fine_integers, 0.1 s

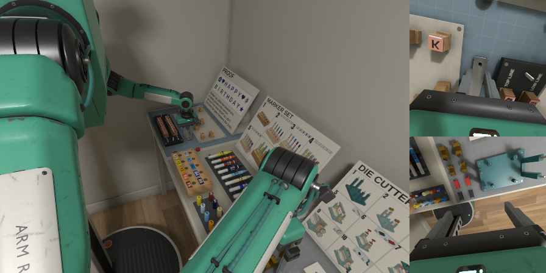R 404 -424 267, 0 0 -100, 0 -100 0, 110. L 452 360 7, 0 0 -100, -100 -5 0, 25. Base. Camera 187 -626 740, 28 76 -59, 94 -34 1
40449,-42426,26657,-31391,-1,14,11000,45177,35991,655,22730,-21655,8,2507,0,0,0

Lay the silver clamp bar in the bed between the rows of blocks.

40469,-42393,26672,-31400,0,2,11000,45078,36000,1090,22719,-21641,8,0,1,3,2
